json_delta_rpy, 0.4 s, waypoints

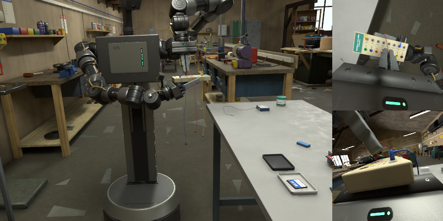R 497 338 232, -16 92 36, 98 18 0, 60. L 493 298 276, 38 7 -92, 18 -98 0, 4. Camera 1648 224 420, -96 -2 -27, 0 100 -4

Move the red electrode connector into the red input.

{"right": {"position": {"x": -0.1, "y": 0.2, "z": 0.9}, "grip": 0.41}, "left": {"position": {"x": -0.4, "y": -1.3, "z": -6.1}, "grip": 0.00}}
